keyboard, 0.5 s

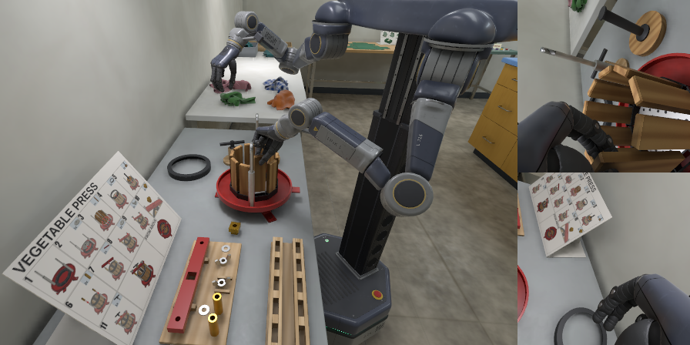R -118 305 1034, 0 100 0, -75 0 -66, 27, tips 15 26 125, 24 68 126, 6 68 125, -10 41 66, -21 39 60. L 14 453 761, -45 88 -11, 25 0 -97, 7, tips 15 -35 124, 24 -57 125, 7 -57 126, -10 -43 56, -22 -42 51. Base. Camera 666, 1 55 83, 100 -1 0

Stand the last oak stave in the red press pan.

L> f24 x7
